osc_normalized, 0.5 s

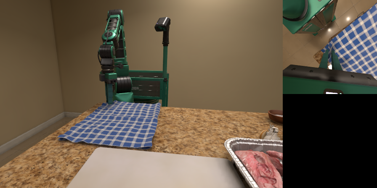R 569 -38 927, 0 0 -100, 71 71 0, 13. Camera 1426 323 1207, -95 -20 -25, -20 98 0

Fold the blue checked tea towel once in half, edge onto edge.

[-0.051, -0.051, 0.185, -0.001, 0.004, 0.000, 0.31]
